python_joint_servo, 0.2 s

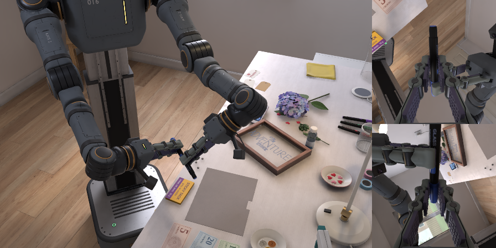R joints 57 -7 28 68 -99 -166, 589 67 315, -29 91 -29, -28 -37 -89, 13. L joints 59 3 40 46 -106 25, 635 91 304, -15 -68 -72, 35 -72 61, 13. Torso joints 797. Camera 1327 -172 990, -74 28 -61, 35 94 -1
right.servo_j([0.988, -0.126, 0.495, 1.182, -1.727, -2.902])
right.gripper.move(0.013)
left.servo_j([1.030, 0.052, 0.693, 0.803, -1.854, 0.435])
left.gripper.move(0.013)
torso.move(0.797)

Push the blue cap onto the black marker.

right.servo_j([0.912, -0.127, 0.640, 1.179, -1.737, -2.837])
right.gripper.move(0.000)
left.servo_j([1.030, 0.050, 0.691, 0.812, -1.875, 0.434])
left.gripper.move(0.000)
